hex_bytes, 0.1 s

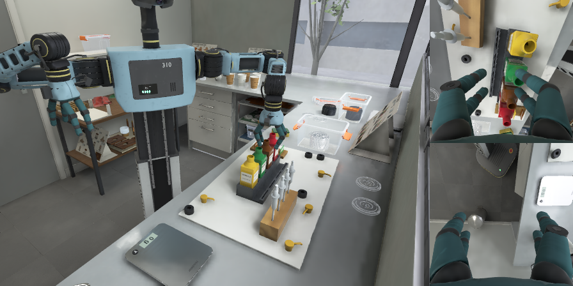R -427 303 726, 0 100 0, 84 0 -54, 112, tips 19 -66 131, 19 66 131, -19 66 131, -19 -66 131. L 207 446 894, 0 100 0, -92 0 39, 46, tips 19 30 131, 19 -32 131, -19 -32 131, -19 32 131. Base. Camera 667, 0 45 89, 100 0 0

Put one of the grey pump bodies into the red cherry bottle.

7FE8087FE8008008000008008008008008008008008008008008008008A76F77CB7F97FE792AAE8007E97FE800800800800800800800800800800800800
